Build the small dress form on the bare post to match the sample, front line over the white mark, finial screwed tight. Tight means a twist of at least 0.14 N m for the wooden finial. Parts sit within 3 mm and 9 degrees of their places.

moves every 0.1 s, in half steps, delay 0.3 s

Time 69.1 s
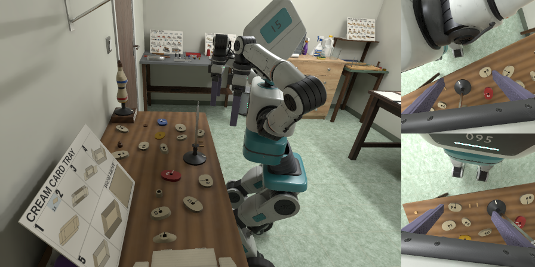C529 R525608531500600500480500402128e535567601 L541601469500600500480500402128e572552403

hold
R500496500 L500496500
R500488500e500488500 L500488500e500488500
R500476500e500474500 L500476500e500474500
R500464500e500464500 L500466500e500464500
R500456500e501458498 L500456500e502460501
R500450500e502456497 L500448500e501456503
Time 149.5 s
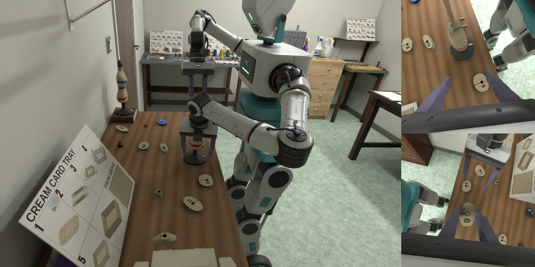C529 R505600489508592462402500479040e501526589 L507635455502592539600500495093e565579383

R495504504
R500504500
R505504496
R501504494
R498504496
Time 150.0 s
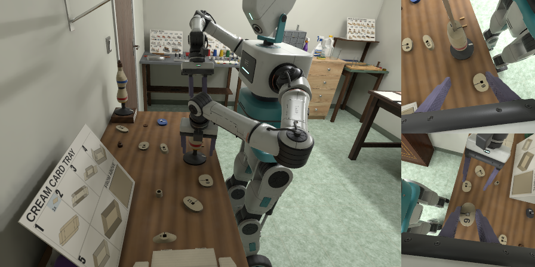C529 R505600489508592461402500479040e501526590 L507635455502592539600500495093e565579383

R499504502
R503504506
R502504504
R498504499
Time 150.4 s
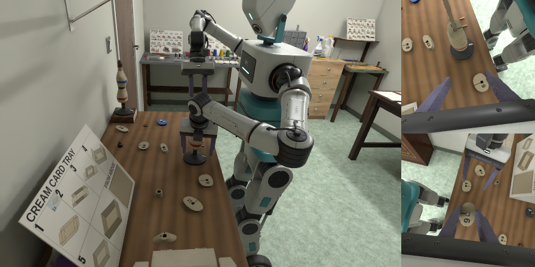C529 R505600489508592462402500480040e501526589 L507635455502592539600500495093e565579383

hold
hold
hold
R500512500
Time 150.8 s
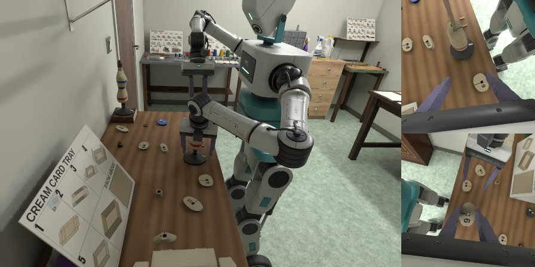C529 R505600489508592462402500479040e501526589 L507635455502592539600500495093e565579383

R500528500
R500544500
R498552499e492514490
R500556500e492516490
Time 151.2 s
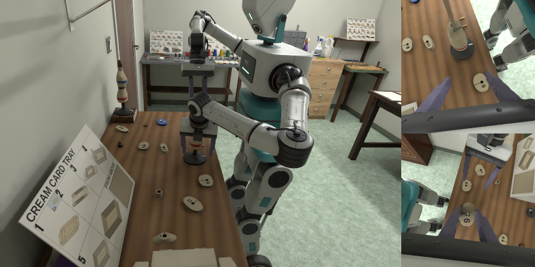C529 R505601489508592462402500479040e501526589 L507635455502592539600500495093e565579383

R500556500e490520489
R500558500e490520489
R500556500e491520488
R500548500e492520490
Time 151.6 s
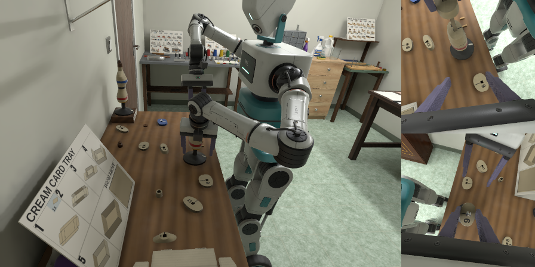C529 R505614489508592462402500479040e499530587 L507635455502592539600500495093e565579383

R498538499e492516493
R500528500e495512492
R500522500e497508494
R500516500e498506496
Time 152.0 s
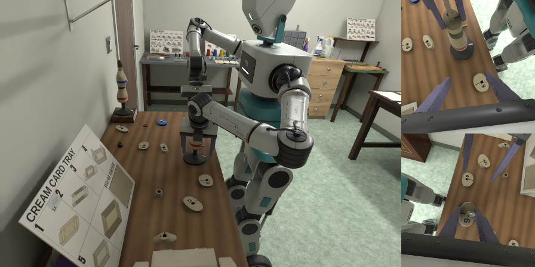C529 R505625489508592462402500479040e497535585 L507635455502592539600500495093e565579383

R500510500e498504496
R500508500e499502497
R500506500500500500519
hold
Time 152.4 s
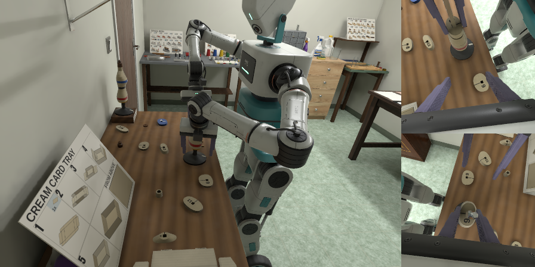C529 R505629489508592462402500479040e496537584 L507635455502592539600500495093e565579383

hold
hold
hold
hold
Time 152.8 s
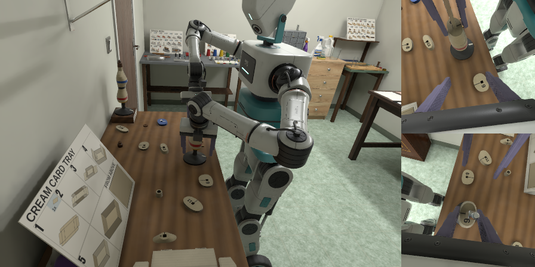C529 R505630489508592462402500479056e496537583 L507635455502592539600500495093e565579383

R494486526
R487472550498504499500
R474468559494524499500
R459474557491544499500
R444486551491552499500
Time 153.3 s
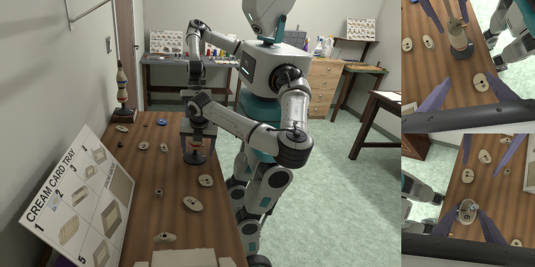C529 R504628493508592461402500480059e496537586 L507635455502592539600500495093e565579383

R432496544491554499500e524484549
R425504537490552501500e517490534
R421508532489550503522e511502525
R422510530491548504500e503526530
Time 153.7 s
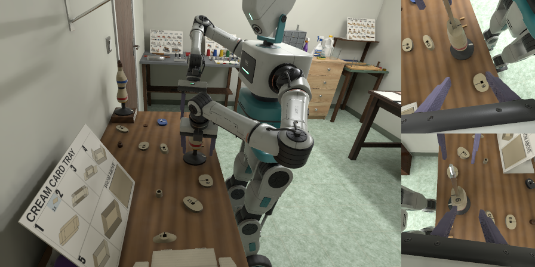C529 R494624505494589455401500512059e502533602 L507635455502592539600500495093e565579383

R422510530491548507500e499540530
R418508533491550507500e498536522
R416508536491552507500e496530514
R413510537492554509500e492530505
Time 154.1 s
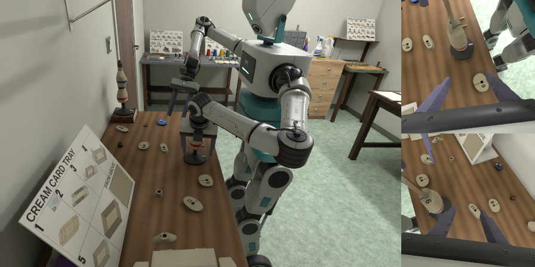C529 R477625512475585454412500548076e505534609 L507635455502592539600500495093e565579383

R412510539492554509500e489536498
R411510540494554510500e486536492
R413510541494556510500e483530481
R418510540495556513500e481526470
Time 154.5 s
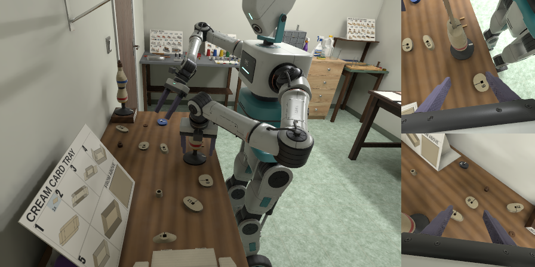C529 R461627519456581461433500575081e504541613 L507635455502592539600500495093e565579383

R428508536496554514500
R445504530498550511500
R462504524499544509500
R479502516499534509500
